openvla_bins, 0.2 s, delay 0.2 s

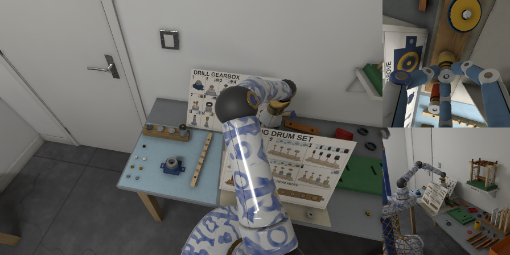R 328 26 840, 1 63 78, -42 71 -56, 20, tips 0 -18 146, 18 6 146, -15 7 145. Base. Camera 780, 0 -63 -78

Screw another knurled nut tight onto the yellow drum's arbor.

128 128 128 128 128 128 31 127 115 135 150 129 139 114 139 138 128 128 128
